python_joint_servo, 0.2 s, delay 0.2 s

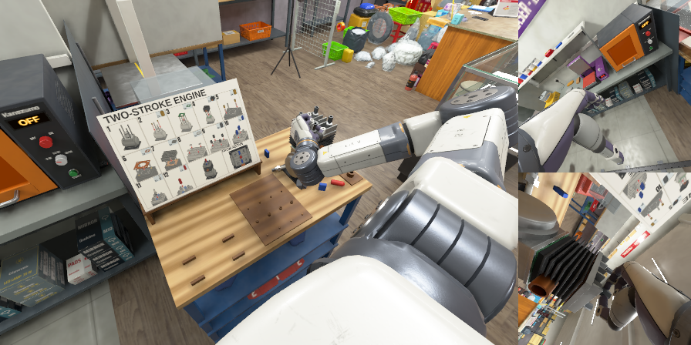R joints 8 88 -47 119 -23 -88 34, 421 -613 257, 2 -100 -2, 100 2 1, 3, tips 18 34 106, 18 58 108, 6 45 63, -10 43 56, -22 42 51. L joints -7 88 55 110 92 -100 19, 394 468 515, 0 0 -100, -100 0 0, 96, tips 15 12 123, 21 -106 124, 4 -106 125, -13 -107 122, -28 -104 102. Torso joints 775. Base. Head -44 47. Camera 107 -55 687, 49 -48 -73, -70 -72 0
right.servo_j([0.137, 1.539, -0.815, 2.074, -0.408, -1.536, 0.586])
right.gripper.move(0.003)
right.move_thumb(0.018, 0.034, 0.106)
right.move_index(0.018, 0.058, 0.108)
right.move_middle(0.006, 0.045, 0.063)
right.move_ring(-0.010, 0.043, 0.056)
right.move_little(-0.022, 0.042, 0.051)
left.servo_j([-0.121, 1.539, 0.952, 1.921, 1.613, -1.752, 0.329])
left.gripper.move(0.096)
left.move_thumb(0.015, 0.012, 0.123)
left.move_index(0.021, -0.106, 0.124)
left.move_middle(0.004, -0.106, 0.125)
left.move_ring(-0.013, -0.107, 0.122)
left.move_little(-0.028, -0.104, 0.102)
torso.move(0.775)
base.move(0.000, 0.000, 0.000)
head.move(-0.770, 0.819)

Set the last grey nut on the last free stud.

right.servo_j([0.137, 1.539, -0.815, 2.074, -0.409, -1.537, 0.585])
right.gripper.move(0.014)
right.move_thumb(0.018, 0.027, 0.106)
right.move_index(0.017, 0.067, 0.107)
right.move_middle(0.006, 0.045, 0.069)
right.move_ring(-0.010, 0.041, 0.062)
right.move_little(-0.022, 0.041, 0.054)
